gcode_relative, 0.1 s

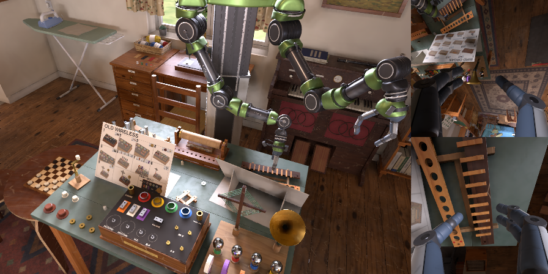R 354 252 88, -2 1 -100, -96 28 2, 59, tips 0 -39 146, 12 38 146, -12 38 146. L 658 439 534, 8 -31 -95, 66 73 -19, 58, tips 0 38 145, 12 -37 147, -12 -37 147. Base. Camera 1409 -158 1133, -77 2 -64, 0 100 3

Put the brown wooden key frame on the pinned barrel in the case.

T1 G91 G1 X-1.4 Y-1.5 Z1.0 A0.1 B-0.1 C0.0 S59.7
T2 G91 G1 X-2.0 Y-2.1 Z1.7 A0.0 B0.0 C0.0 S58.3
M100 (base) -3.1 -10.1 1.1
